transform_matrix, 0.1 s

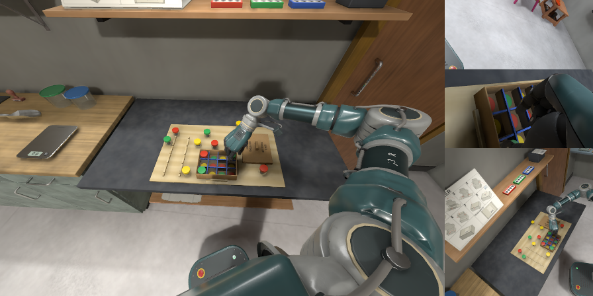R 438 -211 93, 7 3 -100, -37 93 0, 23, tips 15 20 125, 15 74 126, 6 43 74, -10 41 66, -22 39 60. Base. Head -21 52. Camera 123 -32 609, 57 -22 -79, -36 -93 0
matrix: -0.927 -0.369 0.071 0.438 -0.368 0.930 0.028 -0.211 -0.076 0.000 -0.997 0.093; gripper: 0.023; thumb: 0.015 0.020 0.125; index: 0.015 0.074 0.126; middle: 0.006 0.043 0.074; ring: -0.010 0.041 0.066; little: -0.022 0.039 0.060
base: 0.000 0.000 0.000
head: -0.367 0.906

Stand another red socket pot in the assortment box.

matrix: -0.929 -0.369 0.002 0.409 -0.369 0.929 -0.001 -0.252 -0.002 -0.001 -1.000 0.093; thumb: 0.014 0.020 0.125; little: -0.021 0.040 0.059
